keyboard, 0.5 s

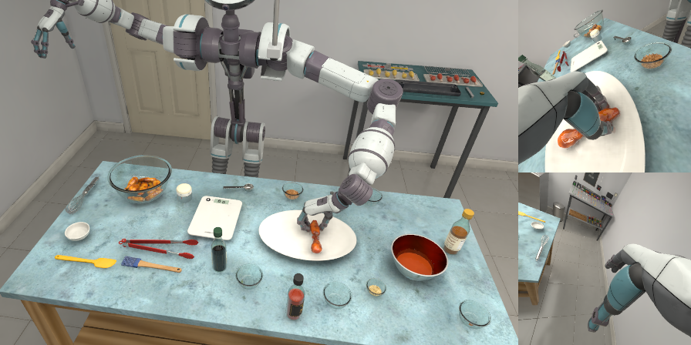R -861 611 1648, 0 100 -1, -54 -1 -84, 119, tips 21 -14 152, 30 130 154, 6 130 155. L 238 1033 1026, 2 100 7, 99 -1 -12, 29, tips 21 -31 153, 30 -81 155, 6 -81 154. Base. Camera 1060, 2 61 79, 100 -3 0

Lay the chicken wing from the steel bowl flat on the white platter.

L> z2 thumb -1 11 2 index 0 -7 1 middle 0 -3 0
